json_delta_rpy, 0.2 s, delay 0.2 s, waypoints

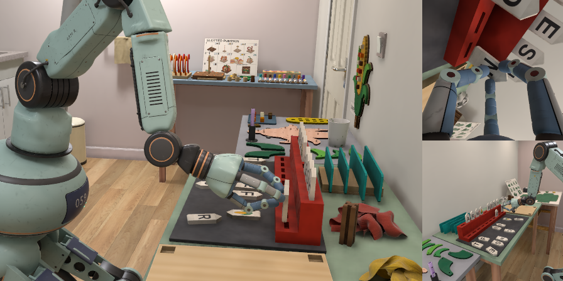R 551 -219 832, 94 1 -35, 35 0 94, 21, tips 0 -14 144, 20 7 147, -19 6 147. Base. Camera 527 -1133 1204, -12 95 -27, 99 13 2

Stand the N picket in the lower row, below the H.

{"arm": {"position": {"x": 3.3, "y": 0.0, "z": -2.0}, "rotation": {"roll": -0.1, "pitch": -0.4, "yaw": -0.1}, "grip": 0.04, "index": {"index_x": -11.0, "index_y": -2.2, "index_z": -4.1}, "middle": {"middle_x": 11.0, "middle_y": -1.7, "middle_z": -4.0}}, "base": {"forward": -0.4, "left": 0.0, "turn_left": 0.0}}
